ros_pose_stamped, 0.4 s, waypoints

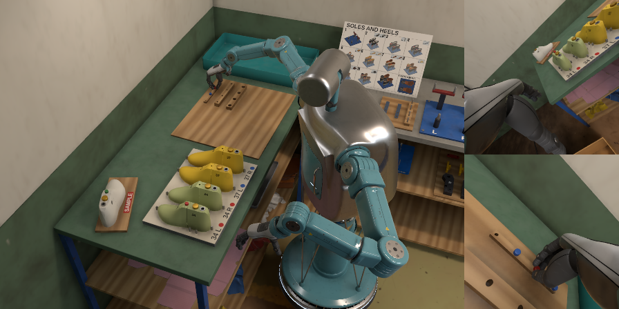R 357 -783 832, 0 0 -100, 81 -59 0, 6, tips 15 36 124, 24 56 125, 7 58 125. L 450 350 997, 0 0 -100, -87 50 0, 96, tips 15 12 123, 21 -106 124, 4 -106 125. Base. Camera 718 1247 2246, -15 -72 -67, -97 23 -3
right_pose: {position: {x: 0.3566, y: -0.7830, z: 0.8315}, orientation: {x: 0.891, y: 0.453, z: 0.001, w: 0.002}}
right_gripper: {position: 0.0056}
right_thumb: {thumb_x: 0.0149, thumb_y: 0.0363, thumb_z: 0.1236}
right_index: {index_x: 0.0244, index_y: 0.0560, index_z: 0.1250}
right_middle: {middle_x: 0.0068, middle_y: 0.0578, middle_z: 0.1255}
left_pose: {position: {x: 0.4495, y: 0.3496, z: 0.9966}, orientation: {x: 0.500, y: -0.866, z: 0.001, w: 0.001}}
left_gripper: {position: 0.0960}
left_thumb: {thumb_x: 0.0152, thumb_y: 0.0120, thumb_z: 0.1231}
left_index: {index_x: 0.0212, index_y: -0.1057, index_z: 0.1242}
left_middle: {middle_x: 0.0041, middle_y: -0.1062, middle_z: 0.1253}
base: {forward: 0.0000, left: 0.0000, turn_left: 0.000}

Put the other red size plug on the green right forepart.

right_pose: {position: {x: 0.3565, y: -0.7817, z: 0.8870}, orientation: {x: 0.891, y: 0.454, z: -0.001, w: -0.001}}
right_gripper: {position: 0.0000}
right_thumb: {thumb_x: 0.0158, thumb_y: 0.0433, thumb_z: 0.1215}
right_index: {index_x: 0.0233, index_y: 0.0517, index_z: 0.1237}
right_middle: {middle_x: 0.0064, middle_y: 0.0517, middle_z: 0.1226}
left_pose: {position: {x: 0.4493, y: 0.3500, z: 0.9963}, orientation: {x: 0.500, y: -0.866, z: 0.002, w: 0.000}}
left_thumb: {thumb_x: 0.0152, thumb_y: 0.0119, thumb_z: 0.1231}
left_index: {index_x: 0.0212, index_y: -0.1056, index_z: 0.1243}
left_middle: {middle_x: 0.0041, middle_y: -0.1061, middle_z: 0.1253}
base: {forward: -0.0001, left: 0.0002, turn_left: 0.000}
